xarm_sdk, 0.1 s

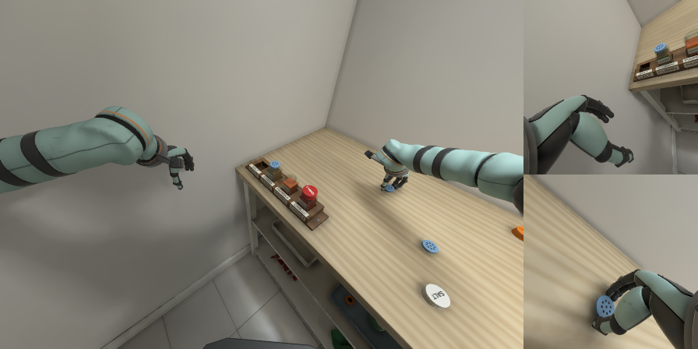R 636 -436 16, 0 0 -100, 34 -94 0, 39, tips 13 14 104, 18 66 106, 4 64 105. L 485 236 178, 0 0 -100, -100 0 0, 57, tips 13 -5 105, 18 -74 106, 3 -74 105. Base. Camera 159 6 495, 73 5 -68, 6 -100 -1
right.set_servo_cartesian([636.2, -436.3, 15.6, 179.9, 0.1, 19.6])
right.set_gripper_position(409)
right.move_thumb(13.0, 13.7, 104.4)
right.move_index(17.6, 65.9, 105.6)
right.move_middle(3.6, 64.3, 105.2)
left.set_servo_cartesian([485.4, 235.6, 177.7, -180.0, 0.1, -89.9])
left.set_gripper_position(599)
left.move_thumb(12.9, -4.6, 104.6)
left.move_index(17.6, -73.8, 105.5)
left.move_middle(3.4, -74.2, 105.3)
base.move(0.0, 0.0, 0.0)

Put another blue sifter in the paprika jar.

right.set_servo_cartesian([636.3, -436.4, 15.7, 179.9, 0.1, 19.6])
right.set_gripper_position(324)
right.move_thumb(13.0, 17.7, 104.4)
right.move_index(17.6, 59.9, 105.6)
right.move_middle(3.6, 59.3, 105.2)
left.set_servo_cartesian([485.5, 235.5, 177.6, -180.0, 0.1, -89.9])
left.set_gripper_position(597)
left.move_thumb(13.0, -4.7, 104.6)
left.move_index(17.6, -74.2, 105.5)
left.move_middle(3.4, -74.8, 105.3)
